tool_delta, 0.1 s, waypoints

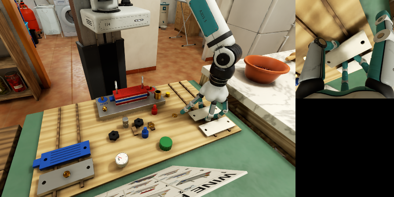R 265 446 467, 0 100 0, 38 0 -92, 56, tips 0 -36 146, 102 -33 138, 20 29 146, -20 29 146, -101 -33 139. Base. Camera 481, 2 63 78, 100 -3 0

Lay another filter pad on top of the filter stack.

R491496480500499500486t500509497i494502504m497495499r503493498l501500501 B499500500
